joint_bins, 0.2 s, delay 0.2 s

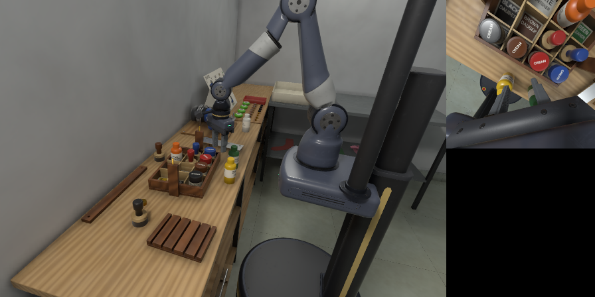R joints -12 30 106 0 43 -45, 419 77 139, 0 0 -100, 84 -55 0, 46. Torso joints 544. Base. Camera 121 884 564, 29 -84 -45, -93 -35 5

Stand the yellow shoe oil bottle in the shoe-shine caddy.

124 124 137 128 123 132 106 128 128 128 128
